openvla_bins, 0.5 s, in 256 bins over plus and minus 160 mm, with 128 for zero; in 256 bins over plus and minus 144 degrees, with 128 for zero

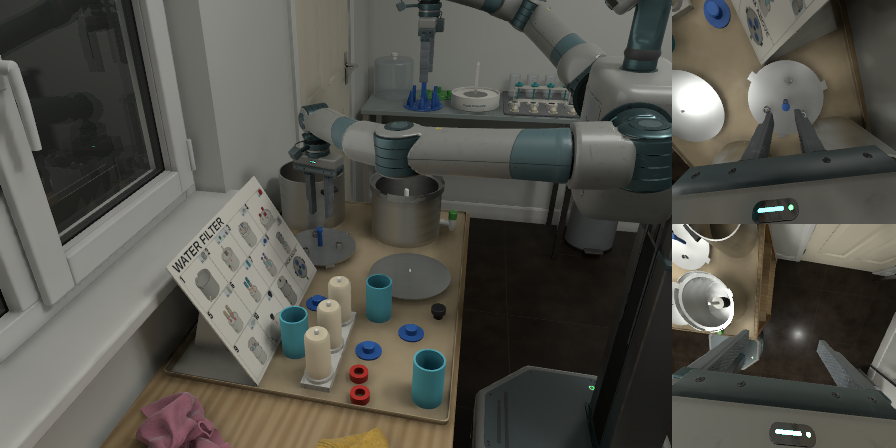R 279 -466 1637, 3 88 48, 25 -47 84, 128. L -41 -36 1443, 4 88 48, -87 -21 45, 39. Base. Camera 790, -3 -88 -48

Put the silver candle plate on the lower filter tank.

128 128 128 128 128 128 255 127 135 132 128 128 128 77 128 128 128
